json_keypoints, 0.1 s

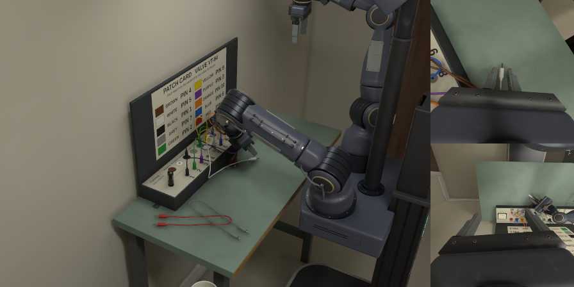R 393 -308 463, -1 0 -100, -10 100 0, 100. L 455 -73 50, -32 -48 -82, -83 55 0, 22. Base. Camera -248 1397 1110, 43 -73 -53, -86 -51 0
{"right": {"points": [393.6, -308.4, 583.2, 398.6, -367.8, 463.1, 387.0, -248.3, 463.4]}, "left": {"points": [492.4, -15.5, 148.4, 437.0, -61.6, 50.2, 472.1, -84.7, 50.3]}, "base": [0.0, 0.0, 0.000]}

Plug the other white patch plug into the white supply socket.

{"right": {"points": [393.7, -308.3, 583.3, 398.7, -367.7, 463.1, 387.0, -248.2, 463.5]}, "left": {"points": [491.9, -16.0, 135.5, 437.8, -62.8, 37.2, 470.3, -84.3, 37.3]}, "base": [0.1, 0.0, 0.000]}
